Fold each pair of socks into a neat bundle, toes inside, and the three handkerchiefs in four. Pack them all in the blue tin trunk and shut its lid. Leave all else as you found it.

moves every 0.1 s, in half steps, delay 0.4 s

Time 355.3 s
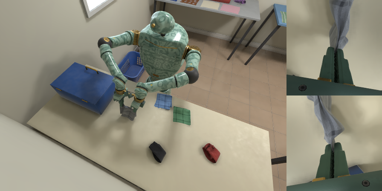C557 R463707363495597476459476412003e436635441 L487706352477596485541524588003e569639376

hold
hold
hold
hold
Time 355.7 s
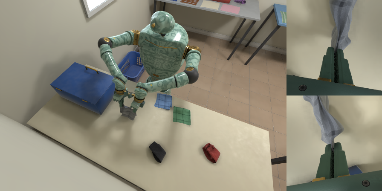C557 R463707363495597476459476412003e436635441 L487706352477596485541524588003e568639376

hold
hold
hold
hold
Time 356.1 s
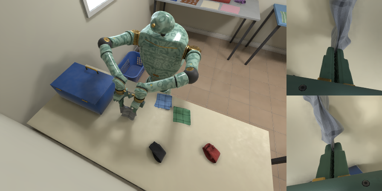C557 R463707363495597476459476412003e436635441 L487706352477596485541524588003e568639376

hold
hold
hold
hold
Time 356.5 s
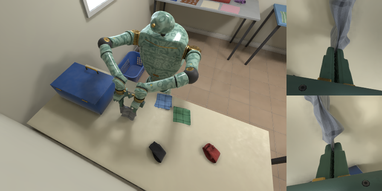C557 R463707363495597476459476412003e436635441 L487706352477596485541524588003e568639376

hold
hold
hold
hold
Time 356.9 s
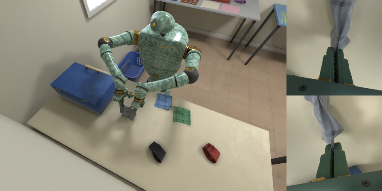C557 R463707363495597476459476412003e436635441 L487706352477596485541524588003e568639376

R503504508498500501500e501492502 L503504508497500500500
R508508517497500502500 L507508515496500501500
R511512524494500502500 L513512523494500502500
R513514530494500502500 L515514529495500504500
R515516532494500502500 L515518532494500502500
R515516532494500502500 L515518532494500502500
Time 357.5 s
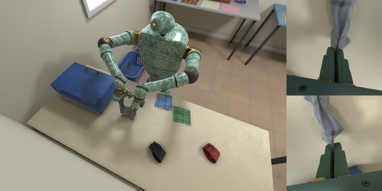C557 R463708364495597475459475412003e436634441 L488707353478596484541525588003e569639375

R513516533495500504500 L516516533494500502500
R516514533495500504500 L516514533494500502500
R516512533494500502500 L516512533494500502500
R515512536494500502500 L516512533494500502500
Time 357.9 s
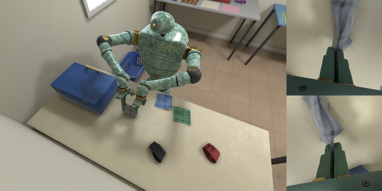C557 R466710369493596472459471413003e434632443 L490710358476595480540529587003e572638375

R515512536494500502500 L515512536494500502500
R516514533 L517512535494500502500e499484506
R516514533497500502500 L516514533
R514514535497500502500 L516514533497500502500
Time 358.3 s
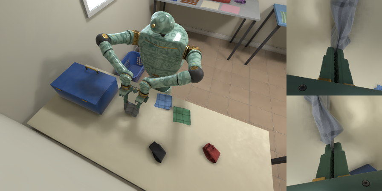C557 R469714377491594467460466415003e433630446 L494714365473593475540534585003e575635375

R514516535497500502500e503494500 L516516533
R513516533e506494498 L516516533496500501500
R515518532497500502500 L516518533
R516518533 L515518532497500500500
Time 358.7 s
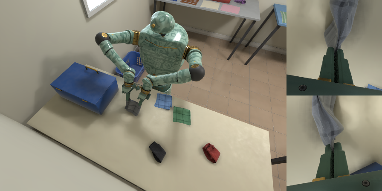C557 R473717384489593464461463416003e432630447 L497717372472592472539537584003e575633376

R514520535 L515522532498500501500
R515522532 L515522532
R513524530 L515522532
R513524530 L513522530
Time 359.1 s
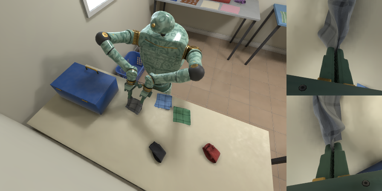C557 R476721391488592462461460417003e433629446 L500720379471591470539540583003e574633376

R513524530 L513524530
R513524530 L513526530
R513526530 L515526529502500499500
R513526530502500499500 L515524529
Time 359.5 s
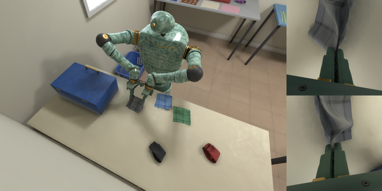C557 R479725397488592462461460417003e434632444 L503725386470590470538541583003e572636375

R513526530503500498500 L513524530503500498500
R512524529503500498500e494530495 L513524530
R508520524e490534497 L511520524503500498500
R505512516502500499500e488528501 L508514517
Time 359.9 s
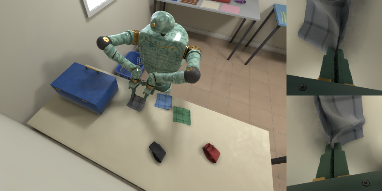C557 R482731403488592462461460417003e434636442 L506731392471591470539540583003e570639375

R505506509e491516502
hold
hold
hold
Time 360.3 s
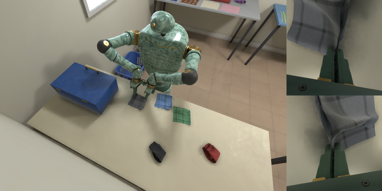C557 R484736409489593464460462416003e433642441 L508735397472592472539538584003e568643375

R503500508504500499524 L503500508504500499524
R507498515510500497500 L508500517509500495500
R511498524513500495500 L512498526513500495500
R513498530517500492500 L513496530517500492500
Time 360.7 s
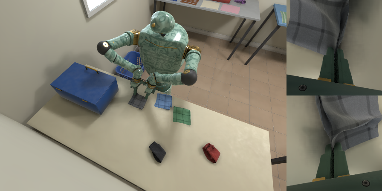C557 R484736409490593464460463416003e432643441 L508736398472592472539537584003e568643375

R516496533518500491500 L514494535518500491500
R516492533517500492500 L514492535517500492500
R512488529515500493500 L514488527515500493500
R507484522515500493500 L514484517515500493500
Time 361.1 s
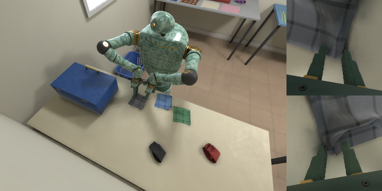C557 R486736412492595470460469414027e432642442 L510736400474594478540531586027e568642375

R506478518513500495500 L514478512513500495500
R505472513512500496500 L513472507512500496500
R505470509512500496500 L512470506512500496500
R502470506511500494500 L514470505511500494500
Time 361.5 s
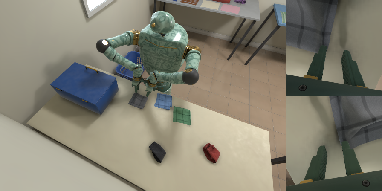C557 R489735419498598481458482411027e432640443 L513734407480597489541518589027e570640375

R501470504508500497500 L513472500508500497500
R500472503506500498500 L513472497506500498500
R498474501 L515474493503500498500
R496474498503500498500 L514474489503500498500
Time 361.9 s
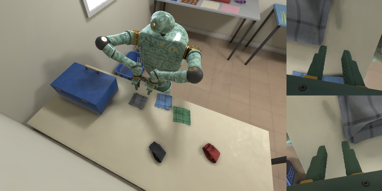C557 R490729421501600490458492410027e431635445 L516729409484599498542508590027e575637374

R495474497503500498500 L513474487503500498500
R495476497504500499500 L513476487503500498500
R495482497 L511482489
R496488495502500499500 L508488491502500499500
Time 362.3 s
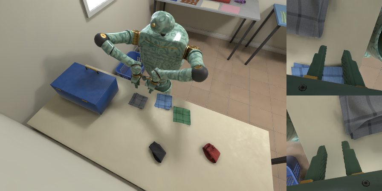C557 R490724422504600495457497410027e430631448 L519723408486599503542503591027e580633374

R498494497 L503492495
hold
hold
R501498502
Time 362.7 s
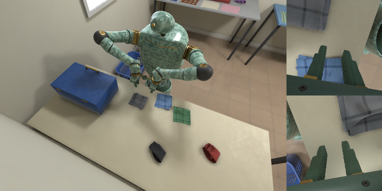C557 R488719421505600497458500409027e429629451 L521719405487599505542501591027e585631374

hold
R501492502e501494502 L501492502e502494503
R500480503e502486506 L501480502e506486505
R500466503498500501500e501476512 L501466502e509476505
R501456502e503468513 L500456503e510470510
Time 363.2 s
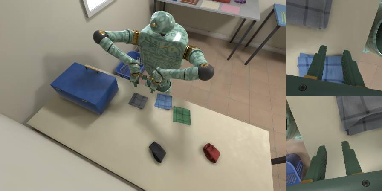C557 R488718421505600498458500409027e428629451 L522718405488599505542500591027e586631374

R501450502e502462516 L500448503e511464511
R500446500e504458518 L500446500498500501500e514458512
R501454502e503464513 L501456502e510464510
R501456502e504464512 L501458502e510464510
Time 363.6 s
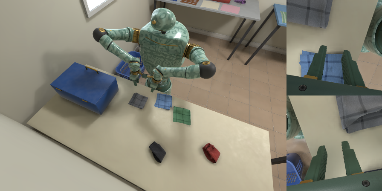C557 R488713421505600497458499409027e429626453 L522713405488599505542500591027e587628375

R500458500e504464512 L500458500e507466509
R500464500e505470509 L500464500e506470508
R500470500e502476506 L500470500e505476506
R500462500e502468509 L500462500e506468508
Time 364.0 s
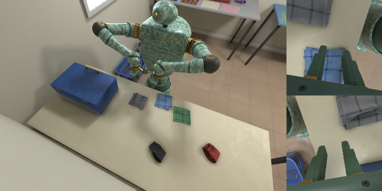C557 R488701421505600497458500409027e429616457 L522701405487599505542501591027e590618378

R501456502e503462510 L501456502e506462511
R500454503e503460510 L502454503e506462511
R500454500e503460510 L501454502e506464508
R500454500e505462509 L500454500e506464508
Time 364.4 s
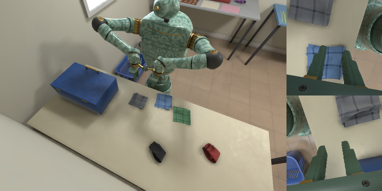C557 R488695421505600497458500409027e430611458 L522695405487599505542501591027e591613380

R500456500e503464508 L499456498e506464508
R500458500e502466509 L498456501502500499500e505466506
R500462500e502470506 L498462501e505472506
R500470500e501480504 L500472500e504480502
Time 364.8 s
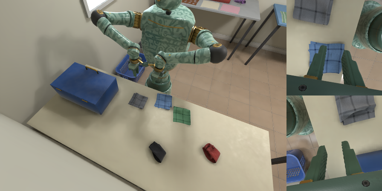C557 R488684421505600497458500409027e431601461 L522684405487599505542501591027e593603382

R500482500e498490501 L500484500e504490502
R501494502502500499500
hold
R500500500
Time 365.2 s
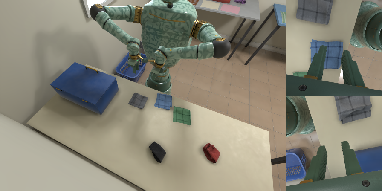C557 R488677421505600497458500409027e431595462 L522677405488599505542500591027e593598383

hold
hold
L501498502 B501499500
B504497500
